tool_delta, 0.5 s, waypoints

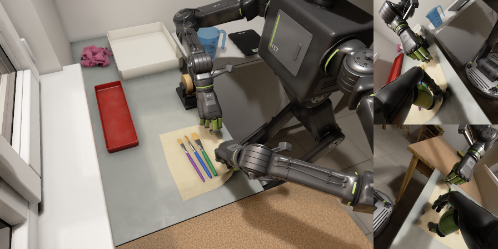R 95 709 591, -1 100 0, 30 0 -95, 32, tips 15 23 125, 24 71 125, 6 70 125, -10 40 66, -21 39 59. L 146 707 426, 0 100 1, 37 1 -93, 0, tips 15 -32 124, 22 -43 123, 7 -44 124, -10 -42 56, -22 -42 51. Base. Camera 743, 1 77 64, 100 -1 0

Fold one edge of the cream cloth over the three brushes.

R503501506500500500510t500495500i500505500m500505500r500500500l501500500 L500500500t501483494i499505498m498506497r500500500l501500500 B500500500
